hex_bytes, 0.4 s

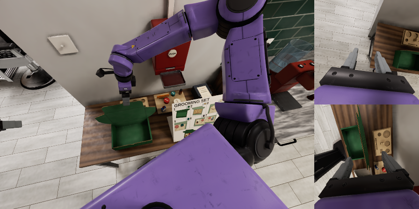R -153 477 332, -17 98 -3, -21 0 98, 86. L -603 464 171, -9 91 41, 98 0 21, 50. Base. Head -32 60. Camera 830, 0 86 51, 100 0 0

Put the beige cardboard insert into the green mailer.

7ACB29A2F8008008008E9800800800800800800774800800800800800
